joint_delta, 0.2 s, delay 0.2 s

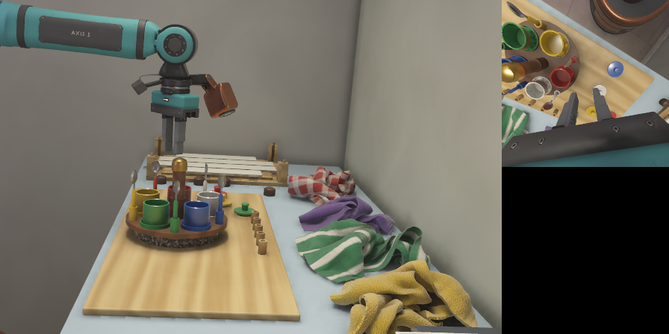R joints -1 -1 94 0 87 -45, 645 6 169, 0 -1 -100, -71 70 0, 28. Camera 797 -1296 428, 2 98 -22, 100 0 7

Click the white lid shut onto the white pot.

R435529543503428654500
